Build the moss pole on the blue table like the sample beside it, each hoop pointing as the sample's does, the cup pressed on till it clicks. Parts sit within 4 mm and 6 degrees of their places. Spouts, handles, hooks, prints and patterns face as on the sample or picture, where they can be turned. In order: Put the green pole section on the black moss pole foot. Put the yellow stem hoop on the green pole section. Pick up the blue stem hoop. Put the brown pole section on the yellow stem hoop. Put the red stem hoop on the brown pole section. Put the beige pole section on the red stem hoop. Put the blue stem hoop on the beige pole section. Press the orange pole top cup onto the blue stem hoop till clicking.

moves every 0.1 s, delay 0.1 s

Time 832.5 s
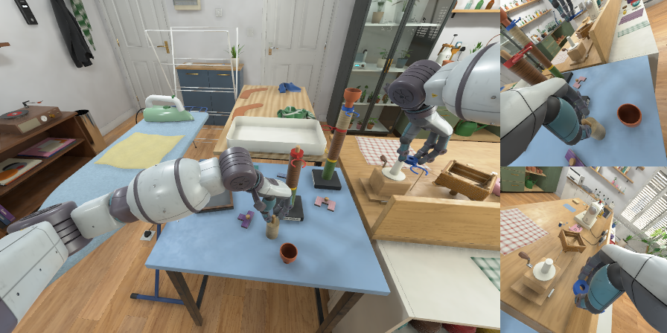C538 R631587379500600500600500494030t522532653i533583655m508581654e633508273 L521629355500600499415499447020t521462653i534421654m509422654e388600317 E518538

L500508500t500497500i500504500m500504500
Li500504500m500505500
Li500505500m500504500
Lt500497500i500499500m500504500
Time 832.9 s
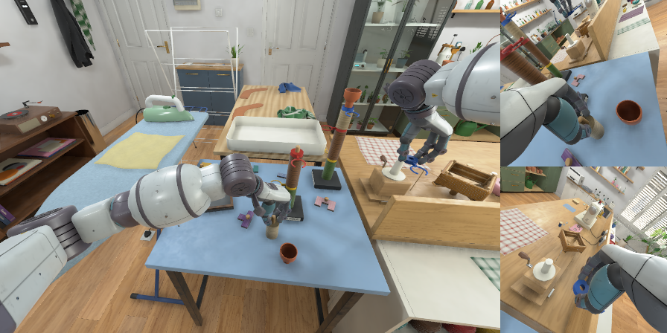C538 R631587379500600500600500494030t522532653i533583655m508581654e633508273 L521632355500600500415500447015t522460653i534424655m509426654e388600316 E518538

Lt500496500i500499500m500504500
Lt500501500m500504500
Lm500504500
Lm500504500
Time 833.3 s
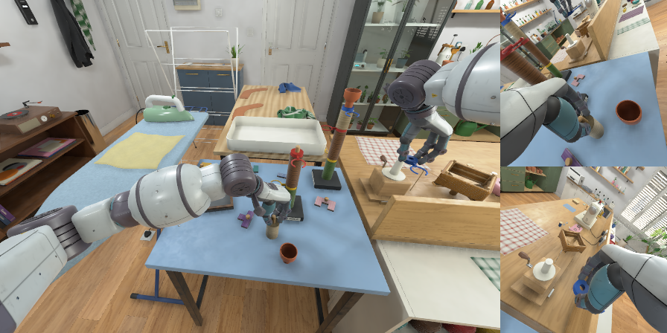C538 R631587379500600500600500494030t522532653i533583655m508581654e633508273 L521632355500600500415500447012t522459653i534423655m509431654e388600316 E518538

Lm500504500
Lt500498500i500502499m500499500
Lt500494499i499504499m500500499
Lt501490498i499505499m500501499
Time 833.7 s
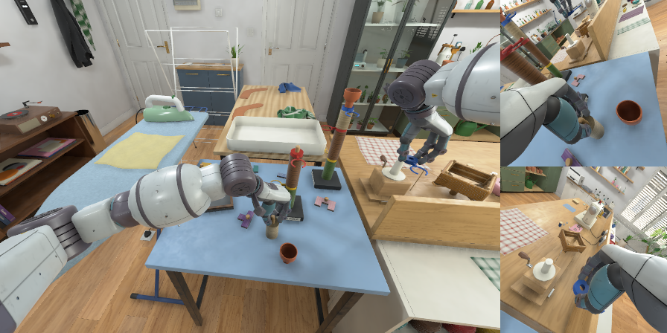C538 R631587379500600500600500494030t522532653i533583655m508581654e633508273 L521632355500600500415500447012t521461653i534424655m509434654e388600316 E518538

hold
Lt501492498i499506499m500503499
Li499507498m500504498
hold
hold
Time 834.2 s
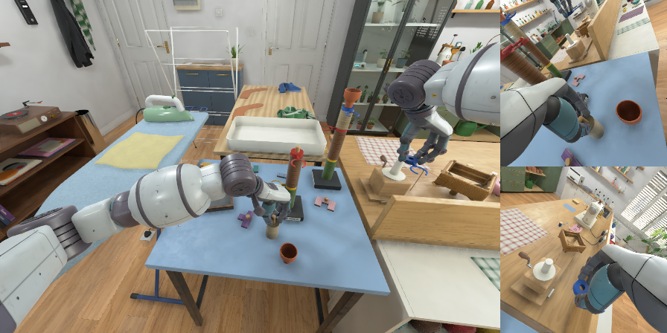C538 R631587379500600500600500494030t522532653i533583655m508581654e633508273 L521632355500600500415500447009t522457653i534424655m509433654e388600316 E518538

L499496500
L497488500
L490476499
L483466497
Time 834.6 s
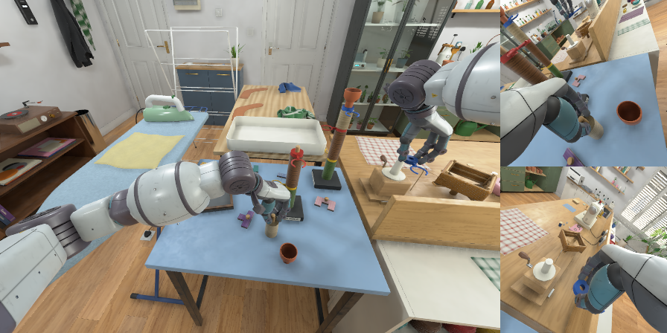C538 R631587379500600500600500494030t522532653i533583655m508581654e633508273 L520629355500600500415500447009t522458653i534424655m509434653e388600316 E518538

L476457498
L474452498e479471502
L476449501e482469504
L481447504
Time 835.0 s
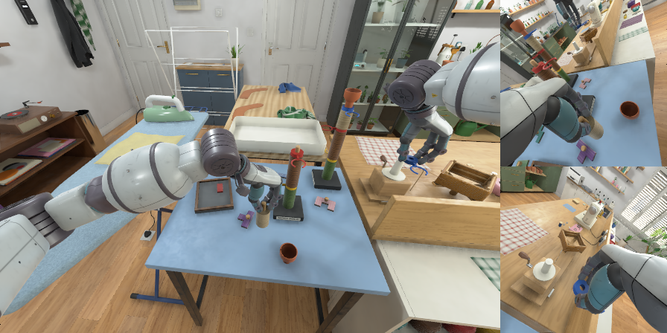C538 R631587379500600500600500494030t522532653i533583655m508581654e633508273 L510609354500600500415500447008t522458653i534424655m509434653e379588317 E518538

L488445507
L494445509
L501445512t500494498
L507446514t500496499i500503499m500500501
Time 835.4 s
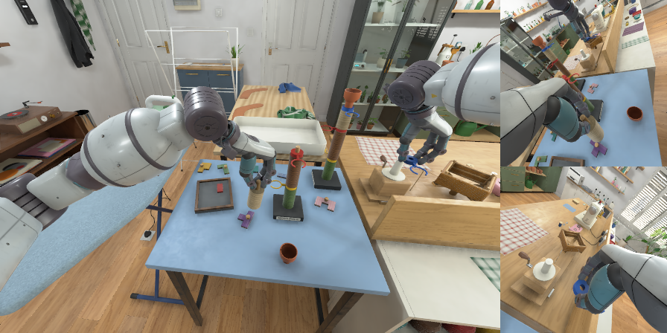C538 R631588379500600500600500494030t522532653i533583655m508581654e633508273 L506590357500600500415500447003t522454652i533427654m509436652e379581321 E518538

L515448517t500498500i500502500
L520451520
L526454522t501497499i499503499m500501500e538477528
L530458524t501496499i499504499
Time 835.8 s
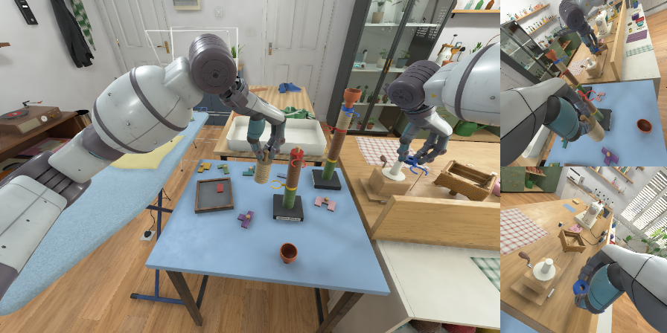C538 R631588379500600500600500494030t522532653i533583655m508581654e633508273 L514567365500600499415499447003t521455652i534427655m509436653e394571333 E518538

L534463526
L537469527501499500500t501495499m500501500
L540476529t501494499
Rt500512498 L540483530t501493498i499505498m500502499
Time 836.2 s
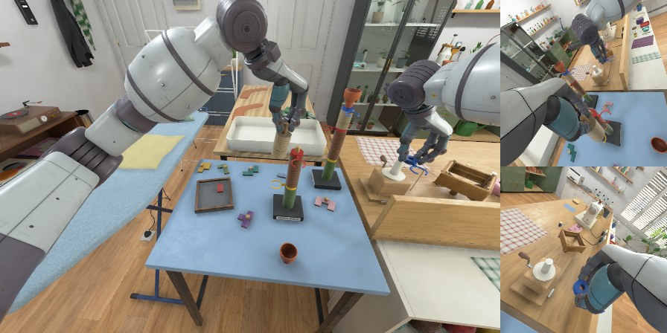C538 R631588379500600500600500494030t522532653i533583655m508581654e633508273 L526554374500600499415499447002t521454652i533427655m509436653e408564341 E518538

L534496525
L524505519t501493498i499506498m500503499
L512509511
L504508505
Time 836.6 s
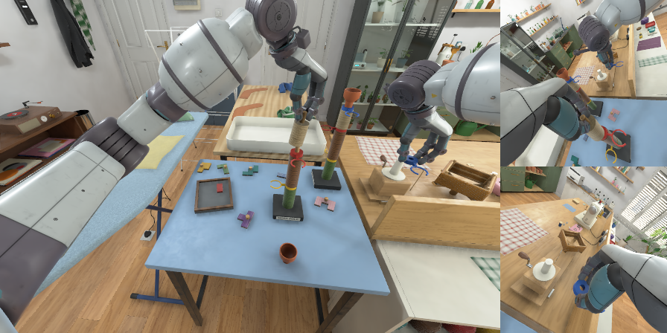C538 R631588379500600500600500494030t521532654i533583655m508581654e633508273 L539553383499600499415499447001t521454652i534427654m509438653e423561346 E518538

L500506501t501496499i499505499m500499500
L499505500
hold
hold
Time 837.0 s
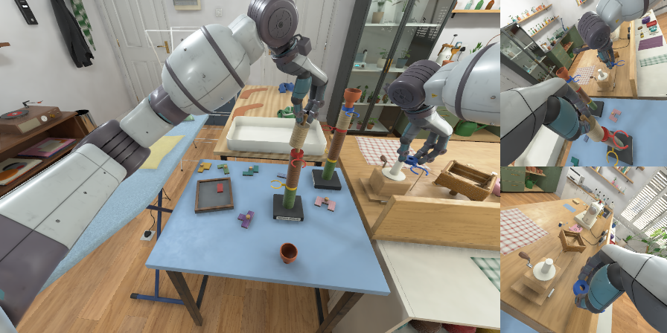C538 R631587379500600500600500494030t521532654i533583655m508581654e633508273 L539555384500600500415500447001t521454653i534427655m509438653e423562345 E518538

hold
L500501500
hold
L500500500
L500498500
L499498499500500497500
L496500498499500492500
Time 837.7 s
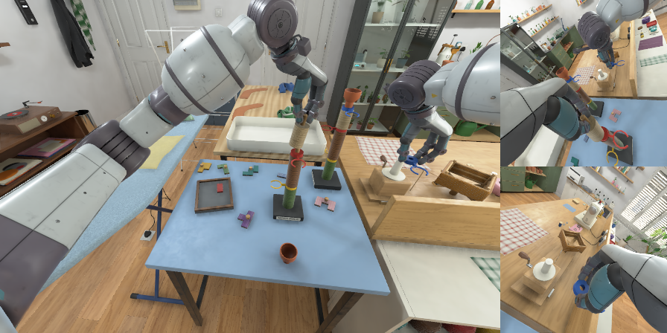C538 R631588379500600500600500494030t521532654i533583655m508581654e633508273 L539555383500600500415500447001t521454653i534427655m509437653e423562345 E518538

L494501498498500490500e482514493
L494498500498500491500t502495499
L497496500498500494500
hold
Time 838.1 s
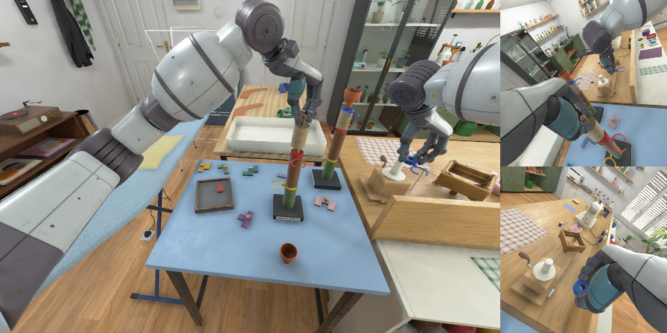C538 R631587379500600500600500494030t521532654i533583655m508581654e633508273 L538554383512599498416509447001t522454653i534427655m509437653e417567343 E518538

Rt502512497i500493498
hold
hold
L499501500
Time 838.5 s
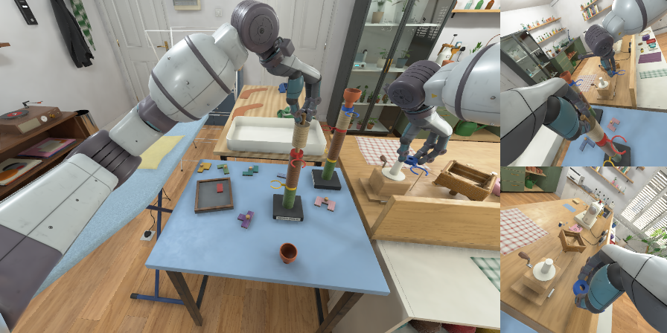C538 R631588379500600500600500494030t522532653i534583655m508581654e633508273 L538554383513599497416509447001t522454653i534427655m509437653e417567343 E518538

L499502500499500500500
L500504500
L500506500500500501500
L501509500501500504500
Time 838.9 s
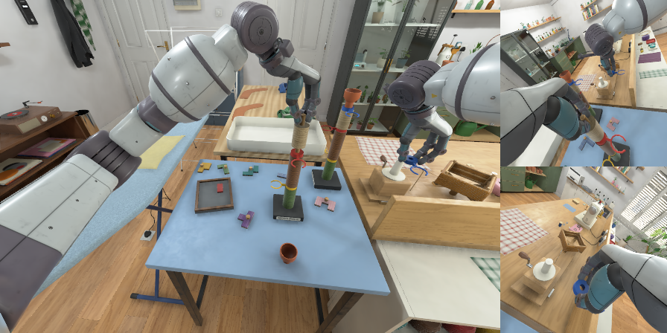C538 R631588379500600500600500494030t522532653i534583655m508581654e633508273 L537555383513599496416509446001t522454653i534427655m509437653e417568343 E518538

L501511500502500507500
L503513500502500509500
L503516501502500509500t502495498i499506498m500500501
L502517502502500507500t502494498i499507498
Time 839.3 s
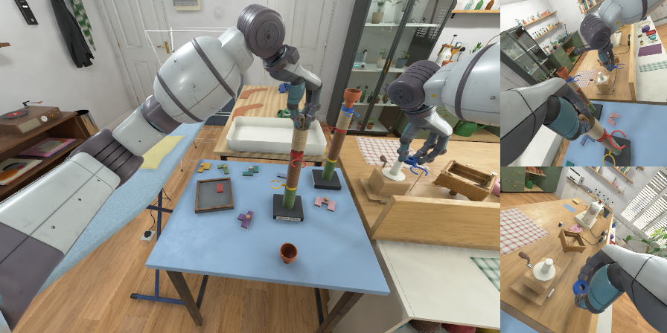C538 R631588379500600500600500494030t522532653i534583655m508581654e633508273 L538558383506600498416504447000t522453653i534427655m509438652e419566344 E518538

L500520502i499506498m500501500
L499518502t501493498i499506498
L499514502
Lt500493498
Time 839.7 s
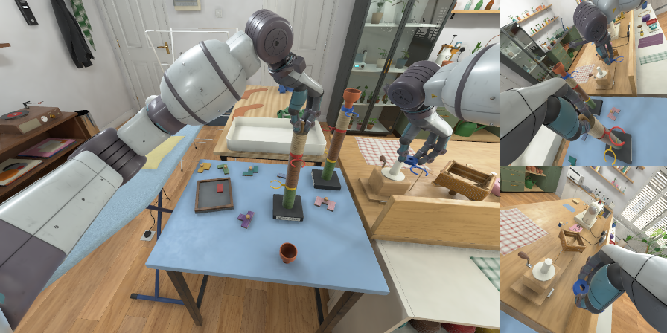C538 R631588379500600500600500494030t522532653i534583655m508581654e633508273 L538562383500600500415500447000t522453652i534428655m509438653e420566344 E518538

hold
hold
L499507501
L499504500t500495499i499504499
L499502500t500498500i500501500
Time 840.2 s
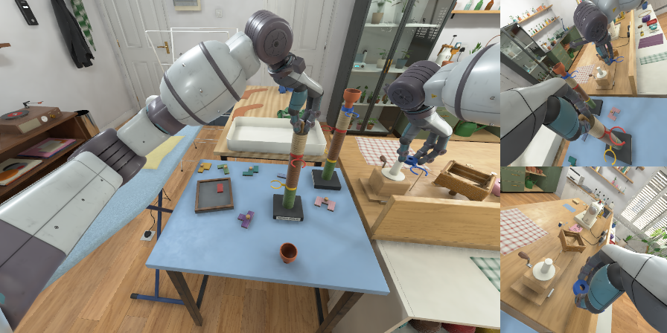C538 R631588379500600500600500494030t522532653i534583655m508581654e633508273 L538562383501600500415501447000t522453652i534428654m509438653e420566344 E518538

L499501500t501500500i500499500m500499500
Lt500501500
Li500499500m500499500
Lt500502500i500499500m500498500
Lt500503500i500497500m500496500
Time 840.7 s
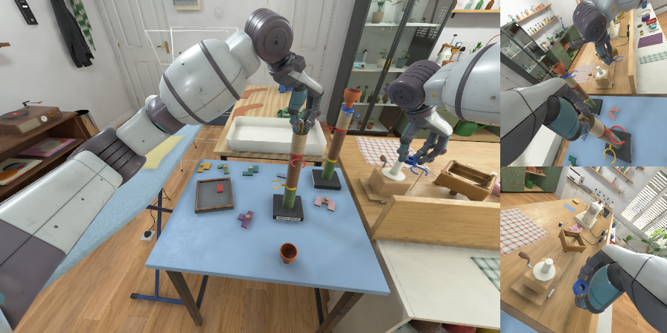C538 R631588379500600500600500494030t522532653i534583655m508581654e633508273 L538562383500600500415500447002t522455653i534426655m509437653e420566344 E518538

Lt500507500i500492500m500489501
Li499492500m500485501
Li499493500m500483501
R499500500 L500500500m500492501
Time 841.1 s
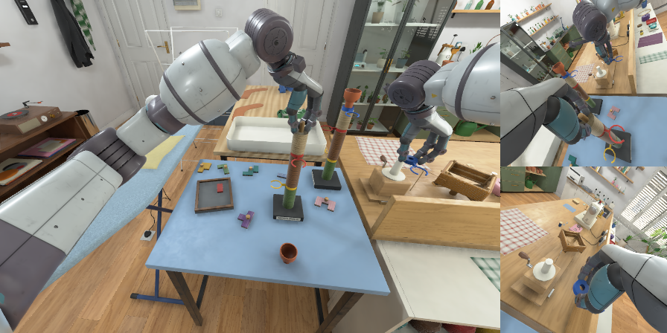C538 R631588379500600500600500494030t522532653i534583655m508581654e633508273 L537562383500600500415500447020t522461653i533419654m509422654e420566344 E518538

R495498501500497500500 L500494500t500504501i500493501m500496501
R489494501500494500500 L500486500t500507500i500490500m500497500
R478486501500489500500 L499475500t500510500i500491500m500493500
R468480501500484500500 L495470500t500511500i500493500m500491500
